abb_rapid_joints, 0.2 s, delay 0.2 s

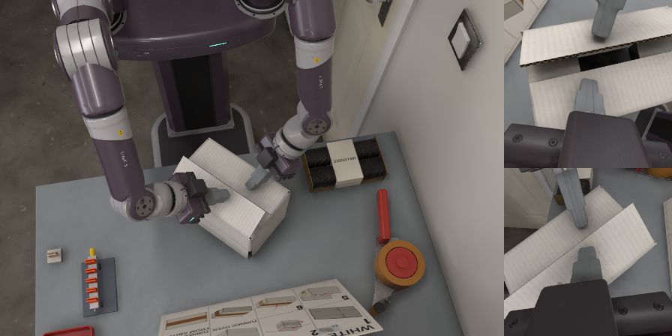R joints -6 61 -3 86 -123 -62 41, 496 22 203, -18 72 -67, 97 25 0, 0. L joints 6 26 39 93 -103 -38 36, 470 97 181, 22 -57 -79, -93 -36 0, 0. Torso joints 794. Base. Camera 895 4 1205, -41 9 -91, 18 98 1
T_ROB_R: MoveAbsJ [-6.0,60.8,-2.9,85.8,-123.0,-61.7,41.4], vmax, fine, tool0;
T_ROB_R: g_MoveTo 0.0;
T_ROB_L: MoveAbsJ [5.8,26.4,38.6,93.1,-103.2,-37.7,35.6], vmax, fine, tool0;
T_ROB_L: g_MoveTo 0.0;
Set_torso [794.4];
Set_base [0.0,0.0,0.0];

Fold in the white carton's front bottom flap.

T_ROB_R: MoveAbsJ [-7.3,58.4,0.5,91.8,-118.6,-57.8,35.2], vmax, fine, tool0;
T_ROB_R: g_MoveTo 70.5;
T_ROB_L: MoveAbsJ [5.5,27.2,38.9,92.4,-102.7,-37.2,35.3], vmax, fine, tool0;
Set_torso [793.5];
Set_base [0.0,0.1,0.0];
